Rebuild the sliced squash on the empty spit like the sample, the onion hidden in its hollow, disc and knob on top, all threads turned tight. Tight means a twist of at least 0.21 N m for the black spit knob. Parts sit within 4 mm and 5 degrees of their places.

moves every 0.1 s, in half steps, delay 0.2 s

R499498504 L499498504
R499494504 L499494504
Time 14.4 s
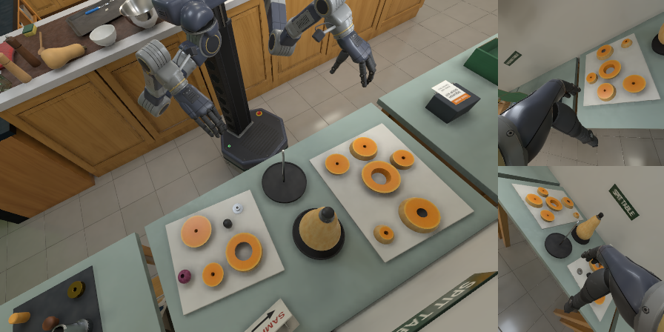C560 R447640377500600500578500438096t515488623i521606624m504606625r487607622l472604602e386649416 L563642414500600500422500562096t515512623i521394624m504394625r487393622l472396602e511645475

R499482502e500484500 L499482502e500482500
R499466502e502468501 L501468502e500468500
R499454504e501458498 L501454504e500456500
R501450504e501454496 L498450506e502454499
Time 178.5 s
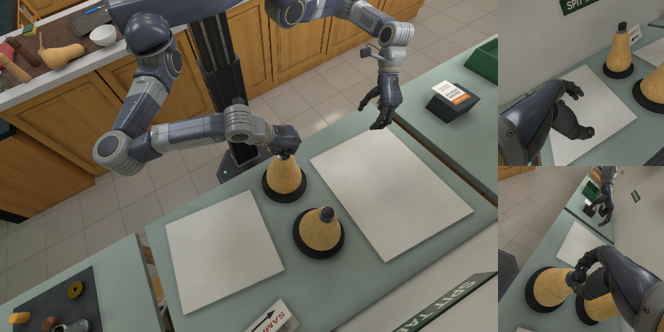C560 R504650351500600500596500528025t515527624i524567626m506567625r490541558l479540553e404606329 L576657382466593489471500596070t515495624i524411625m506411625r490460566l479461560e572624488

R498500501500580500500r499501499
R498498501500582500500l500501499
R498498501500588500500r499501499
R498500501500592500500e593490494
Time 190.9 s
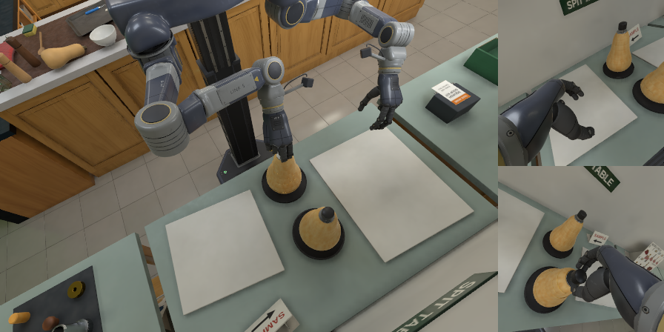C560 R504651351499600500521500402035t515522625i524571626m506571625r490541562l478540556e440588330 L576658382466593489471500596070t515495624i524411625m506411625r490460566l479461560e572624488

R496500501500406500500r500500502l501500502e392496491
R496498501501406498500r500500502
R496496501501412498500l501500502e408494506
R498498501501420498500l500500501e435486510
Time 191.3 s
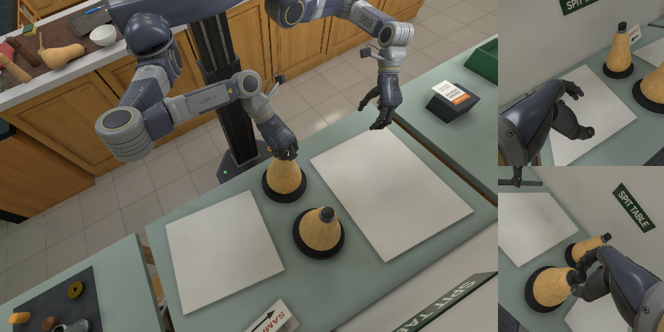C560 R504651351499600500576501435035t515522625i524571626m506572625r490540565l479539558e421586328 L575658382466593489471500596070t515495624i524411625m506411625r490460566l479461560e572624488

R498498499501426498500
R498498499501430498500
R498498499501432498500
R498498499501430498500e497580495
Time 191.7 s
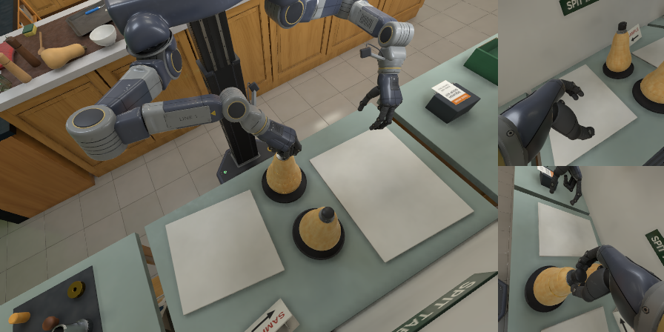C560 R504651351499600499599501489035t515522625i524571626m506572625r490540566l479539559e405585329 L576658382466593489471500596070t515495624i524411625m506411625r490460566l479461560e572623488

R498498499500424500500e514606494 Le501504498
R498500501500416500500
R498500501500410500500
R500498500500406500500e573522494
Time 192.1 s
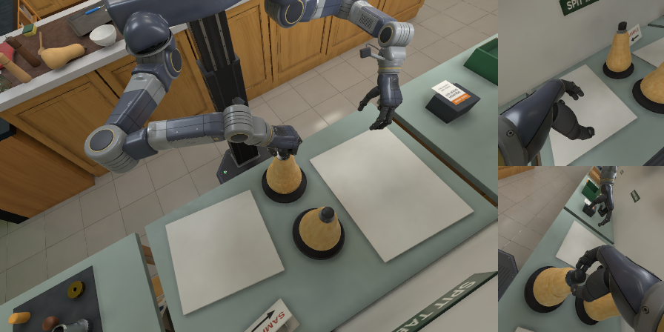C560 R504651351500600500590500543035t515522625i524571626m506572625r490540566l479539559e404600328 L575658382466593490471500596070t515495624i524411625m506411625r490460566l479461560e572624488

R498500501499404502500
R498500501498408499500t500506500i500494500m500495500e590496500
R499500502498422499500
R498498499500444500500t500505500i500493500m500495500
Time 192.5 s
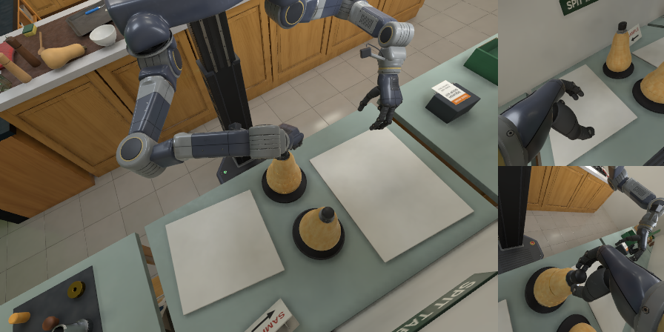C560 R504651351500600500540500592035t515522625i524571626m506571625r490540566l479539559e418608327 L576658382466593490471500596070t515495624i524411625m506411625r490460566l479461560e572624488

R496498499500472500500t499500500i500493500m500499500
Rt499506499i499496499m500497499
R496500499498500501500t500513497i499494498m500494498r500500497l500500498
R496500499498508501500t501519494i498491496m500491496l501500497
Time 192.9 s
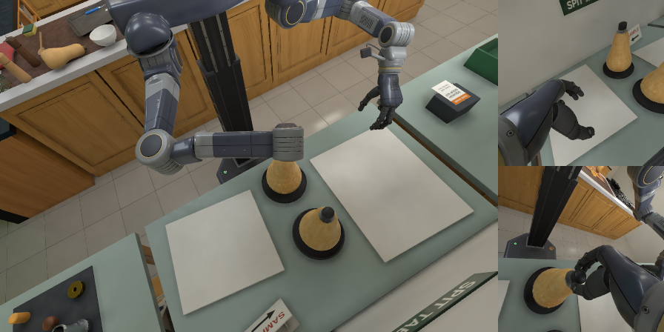C560 R504651351500600501507499600027t516525625i525565627m506568626r490540566l479539559e430607328 L576658382466593489471500596070t515495624i524411625m506411625r490460566l479461560e572624488

R498500499500530500500r500500497e472498496
R498500501500554500500t501518495i498489497m500490497r500500497l501501497
R496498501498576499500r500500497
R498498501499590498500t502518495r500500497l500500498e415498500
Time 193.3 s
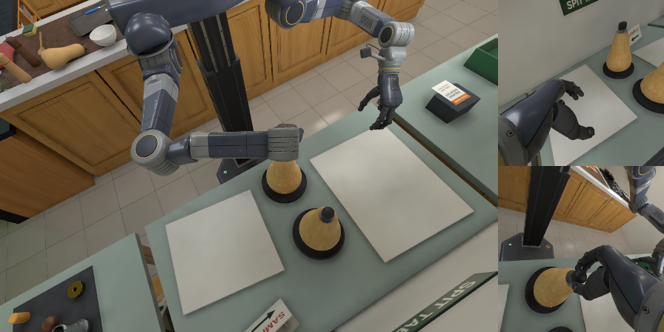C560 R504651351499600500522500597024t515528624i524565625m506567625r490540563l479539557e428607328 L576658382466593490471500596070t515495624i524411625m506411625r490460566l479461560e572624488

R498498499501594498500r500500497l500500498
R498498499501594498500e427476506
R498498499501588498500t504518495m499490496r500501497l500501498
R498498499500582500500
